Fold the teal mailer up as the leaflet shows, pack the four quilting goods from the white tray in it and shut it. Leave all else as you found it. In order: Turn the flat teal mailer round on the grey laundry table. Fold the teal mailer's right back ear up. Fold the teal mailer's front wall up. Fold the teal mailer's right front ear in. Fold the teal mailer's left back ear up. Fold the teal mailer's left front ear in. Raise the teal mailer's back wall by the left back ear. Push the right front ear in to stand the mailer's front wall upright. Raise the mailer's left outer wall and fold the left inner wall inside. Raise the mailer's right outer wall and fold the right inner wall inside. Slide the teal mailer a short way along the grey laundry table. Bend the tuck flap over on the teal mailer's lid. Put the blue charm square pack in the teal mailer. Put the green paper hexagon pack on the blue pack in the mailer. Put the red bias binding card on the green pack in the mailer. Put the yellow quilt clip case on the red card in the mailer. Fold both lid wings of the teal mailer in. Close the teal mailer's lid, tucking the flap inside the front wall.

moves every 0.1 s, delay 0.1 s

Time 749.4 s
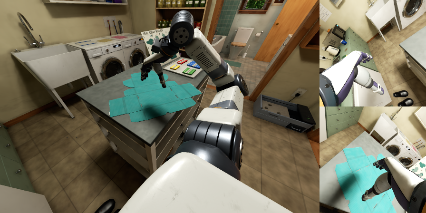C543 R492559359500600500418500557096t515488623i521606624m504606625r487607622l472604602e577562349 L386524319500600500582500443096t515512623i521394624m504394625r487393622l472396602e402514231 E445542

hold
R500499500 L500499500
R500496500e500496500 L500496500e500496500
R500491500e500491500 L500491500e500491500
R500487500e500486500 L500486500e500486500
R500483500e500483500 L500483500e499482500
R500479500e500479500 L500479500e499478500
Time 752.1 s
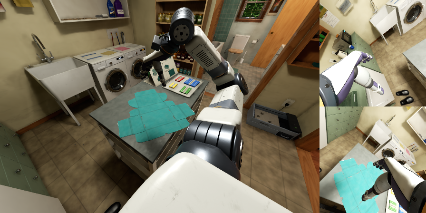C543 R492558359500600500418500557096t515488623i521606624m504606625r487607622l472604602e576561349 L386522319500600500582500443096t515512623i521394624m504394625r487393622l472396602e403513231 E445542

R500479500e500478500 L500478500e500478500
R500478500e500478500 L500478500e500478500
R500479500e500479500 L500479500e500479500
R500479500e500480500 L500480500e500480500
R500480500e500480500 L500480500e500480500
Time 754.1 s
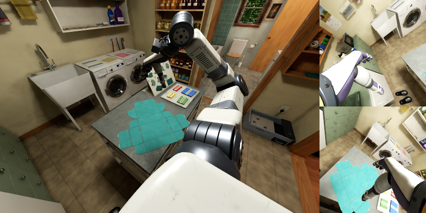C542 R492559359500600500418500557096t515488623i521606624m504606625r487607622l472604602e577563349 L386524319500600500582500443096t515512623i521394624m504394625r487393622l472396602e402514231 E445542

B500445500
B500440500
B499436501
B499434501
B500431501
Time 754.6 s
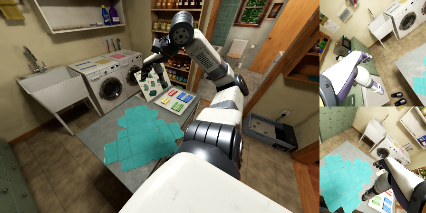C543 R492559359500600500418500557096t515488623i521606624m504606625r487607622l472604602e577563349 L386524319500600500582500443096t515512623i521394624m504394625r487393622l472396602e402514231 E445542

B500431500
B500431500
B500433501
B499436501
B499440501
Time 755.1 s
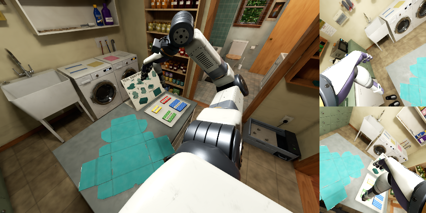C543 R492559359500600500418500557096t515488623i521606624m504606625r487607622l472604602e577563348 L386524319500600500582500443096t515512623i521394624m504394625r487393622l472396602e402514230 E445542

B500444500
B500451500
B499457500
R498499498 B499464501
B500472501
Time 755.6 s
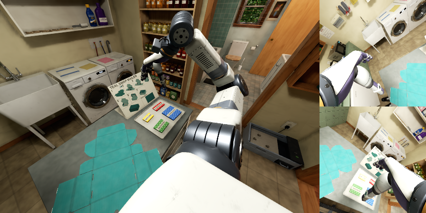C543 R492560359500600500418500557096t515488623i521606624m504606625r487607622l472604602e577563348 L386524319500600500582500443096t515512623i521394624m504394625r487393622l472396602e402514230 E445542

B500480500
B500489500
hold
hold
hold
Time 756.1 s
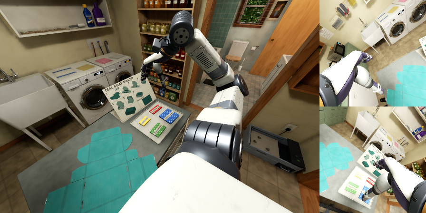C543 R492560359500600500418500557096t515488623i521606624m504606625r487607622l472604602e576563348 L386524319500600500582500443096t515512623i521394624m504394625r487393622l472396602e401514230 E445542

hold
hold
hold
hold
hold
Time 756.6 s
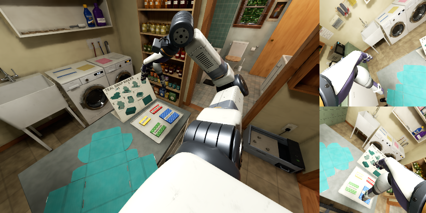C543 R492559359500600500418500557096t515488623i521606624m504606625r487607622l472604602e577562348 L386524319500600500582500443096t515512623i521394624m504394625r487393622l472396602e402514230 E445542

hold
E507502
E529509
E561519
E590528
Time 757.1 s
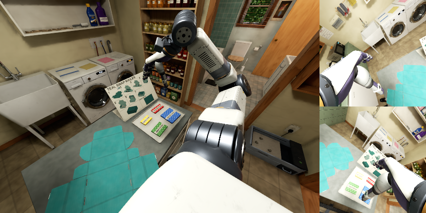C543 R497559359500600500420500560096t515488623i521606624m504606625r487607622l472604602e581562346 L389524323500600500580500440096t515512623i521394624m504394625r487393622l472396602e402513234 E447543

E603533
E595530
E569522
hold
hold
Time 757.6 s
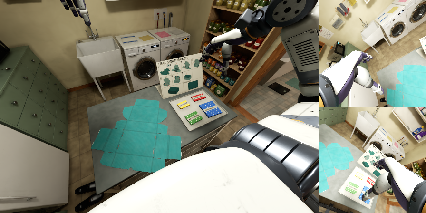C552 R556556348500600500456500590096t515488623i521606624m504606625r487607622l472604602e625560297 L444521365500600500544500410096t515512623i521394624m504394625r487393622l472396602e414511281 E474552

hold
hold
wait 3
Lm500502500
Li498500500m500519499r500511501l500502501
Li496500500m500544485r500542494l502524507
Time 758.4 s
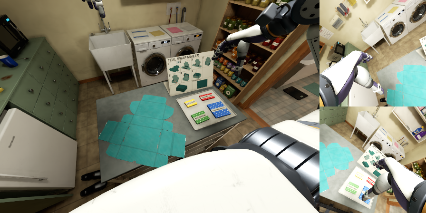C553 R562556345500600500462500592096t515488623i521606624m504606625r487607622l472604602e628559290 L451521368500600500538500408096t515512623i521394624m504394625r487393622l472396602e417510286 E477553

Li495500500m501556462r502564467l506554496
Lm502543456r503553447l507562468
Li498500500m502519467r502525453l504540454
Lr501504475l502513464
Lm501501493
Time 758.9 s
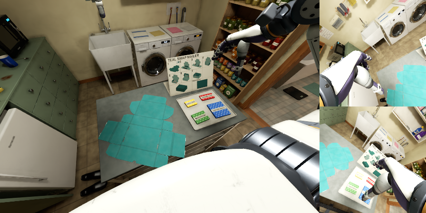C553 R562556345500600500462500592096t515488623i521606624m504606625r487607622l472604602e628559290 L451521368500600500539500408071t515512623i516396624m506456582r490460574l478462578e417510286 E477553

Lm500500496r500500498
Rm500498500 Lr500500498l501500498
Ri498500500m500481499r500489501l500498501
Ri496500500m500456485r500458494l502476507 Ll500500498
Ri495500500m502444462r502436467l506446496 Ll500500498
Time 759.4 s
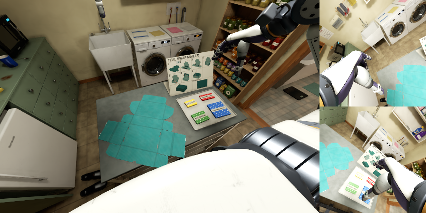C553 R562556345500600500462500592096t515488623i521606624m504602625r487605622l472604602e628559290 L451521368500600500538500408072t515512623i516395624m506456575r490460566l479461562e417510286 E477553

Ri496500500m502457456r503447447l507438468
Rm502480467r502475452l504460454
Rm501495486l502487464 Ll500500499
Rm500499493
Rm500500495r500500498
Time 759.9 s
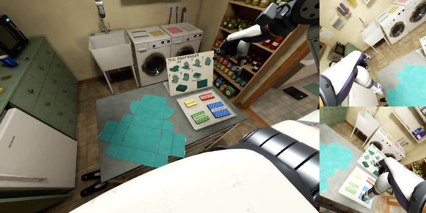C553 R562556345500600500462500592071t515488623i515605624m506543579r490540568l478538566e628559290 L451521368500600500538500408072t515512623i516395624m506456575r490460566l479461560e417510286 E477553

R495513500500498500500l501500498 L499513498500502500500
R487533499499494499500 L498534495499505500500
R480549498498491499500l500500498 L496551493498507500500
R477554498498490498500l500500498 L495556493498507500500
R478554499499491498500 L495555493498507499500e472530497
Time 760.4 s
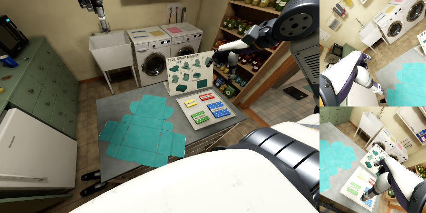C553 R558567344501600499455502589071t515488623i515605624m506543574r490540567l479539562e628564288 L450532367500600499533499406072t515512623i516395624m506456575r490460566l478461560e409517286 E477553

R479554498499491499500l500500498 L497556492498507499500e474529495
R480554497498490499500 L497556492498508500500
R479554497498490499500e502495498 L497555492498508500500
R478554498499490499500e501488503 L496555493498507500500
R478555499499490499500 L495556493498507499500
